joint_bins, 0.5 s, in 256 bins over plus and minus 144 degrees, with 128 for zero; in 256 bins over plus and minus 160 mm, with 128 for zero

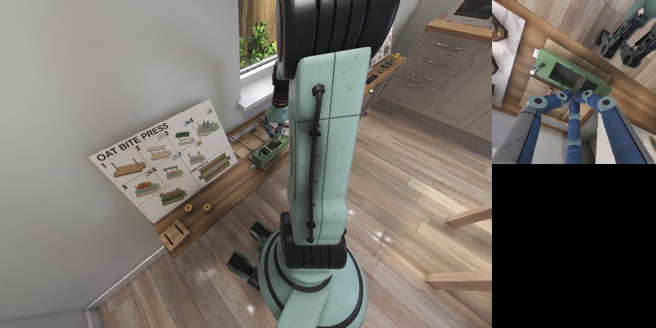R joints 55 11 112 13 52 -142, 235 -340 134, 0 2 -100, 18 98 2, 1, tips 0 -11 147, 6 4 146, -6 4 146. Torso joints 147. Base. Camera 27 150 628, 35 -48 -81, -81 -59 0

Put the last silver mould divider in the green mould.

128 131 128 129 125 127 0 128 128 128 128 128 128 128 128 128 128 128 128 128
